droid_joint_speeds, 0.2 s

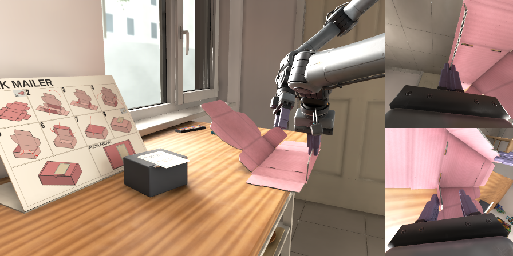R joints 53 42 -99 87 -33 7 97, 394 -107 818, -5 61 -79, -46 69 56, 50. L joints -7 30 -33 107 -59 -44 11, 251 82 805, 1 -42 -91, 100 4 0, 2. Torso joints 624. Base. Camera 135 974 1034, 49 -85 -20, -87 -50 0

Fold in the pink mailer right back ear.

[0.01, -0.27, -0.04, 0.00, 0.05, -0.20, 0.18, 0.47, 0.00, -0.01, -0.01, -0.01, 0.01, 0.00, -0.01, 1.00, 0.001, 0.000, 0.000, 0.00]
